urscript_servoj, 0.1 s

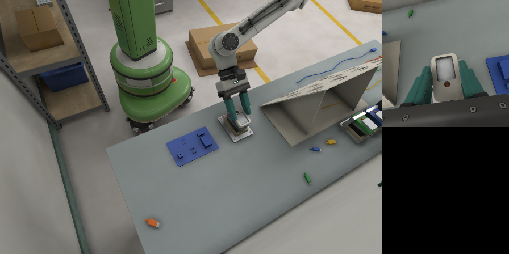R joints -29 104 108 133 -36 -73 74, 761 -178 885, 72 -21 -66, -28 -96 0, 45. Torso joints 329. Camera 926 -626 1499, -33 40 -85, 70 71 7
servoj([-0.5020, 1.8204, 1.8918, 2.3293, -0.6324, -1.2656, 1.2961])
rq_move(132)
set_torso([0.329])

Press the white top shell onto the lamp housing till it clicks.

servoj([-0.5005, 1.8068, 1.9049, 2.3280, -0.6139, -1.2691, 1.2923])
rq_move(158)
